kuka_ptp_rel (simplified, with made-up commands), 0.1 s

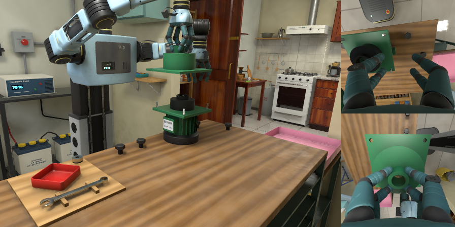R joints 119 -2 -86 51 111 -109 -117, 484 35 1263, 0 1 -100, -100 8 0, 22, tips 20 -18 130, 19 20 131, -19 14 129, -19 -12 129. L joints 98 50 -79 104 -81 105 135, 458 205 1132, 0 1 -100, 19 98 1, 54, tips 19 35 131, 19 -35 131, -19 -35 131, -19 35 131. Torso joints 753. Base. Camera 1072 -701 1253, -63 74 -25, 76 65 3

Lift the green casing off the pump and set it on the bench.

R: PTP_REL {A1 -1.63, A2 4.12, A3 -1.11, A4 4.67, A5 -0.81, A6 1.76, A7 -0.24}
R: GRIP(7.0)
L: PTP_REL {A1 0.17, A2 -4.37, A3 -0.27, A4 -2.23, A5 -0.11, A6 -0.45, A7 0.63}
L: GRIP(54.9)
